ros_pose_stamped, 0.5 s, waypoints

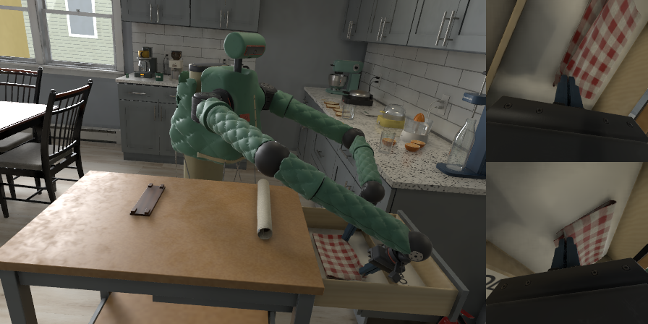R 905 -347 746, -58 5 -81, -71 -53 47, 3. L 787 -190 747, -18 -50 -84, -51 -69 52, 2. Base. Camera 1038 -1343 1473, -51 77 -37, 81 58 8
right_pose: {position: {x: 0.9047, y: -0.3471, z: 0.7460}, orientation: {x: 0.829, y: -0.469, z: -0.278, w: 0.125}}
right_gripper: {position: 0.0026}
left_pose: {position: {x: 0.7870, y: -0.1901, z: 0.7470}, orientation: {x: 0.919, y: -0.279, z: -0.013, w: 0.279}}
left_gripper: {position: 0.0023}
base: {forward: 0.0000, left: 0.0000, turn_left: 0.000}

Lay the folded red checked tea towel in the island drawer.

right_pose: {position: {x: 0.9013, y: -0.3501, z: 0.7500}, orientation: {x: 0.829, y: -0.468, z: -0.279, w: 0.125}}
right_gripper: {position: 0.0196}
left_pose: {position: {x: 0.7838, y: -0.1929, z: 0.7520}, orientation: {x: 0.919, y: -0.279, z: -0.014, w: 0.279}}
left_gripper: {position: 0.0203}
base: {forward: -0.0001, left: 0.0000, turn_left: 0.000}
